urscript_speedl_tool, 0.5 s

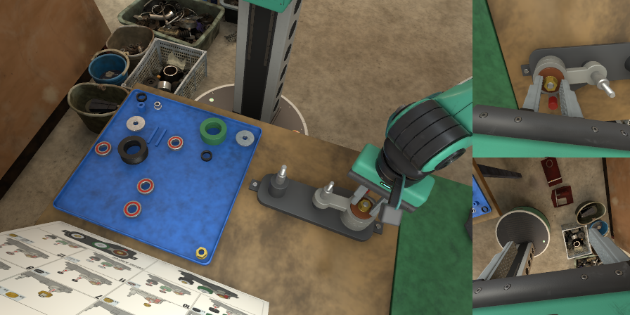R -435 311 689, 0 100 0, -90 0 45, 110. L 257 551 248, 0 100 -1, -81 0 58, 26. Camera 1472, 3 85 52, 100 -4 0

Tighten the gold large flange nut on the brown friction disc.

speedl(in_tool([0.000, 0.000, 0.000, 0.00, 0.00, 0.00]), a=5) # right
rq_move(0) # right
speedl(in_tool([-0.001, -0.001, -0.001, 0.01, -0.01, -2.01]), a=5) # left
rq_move(195) # left
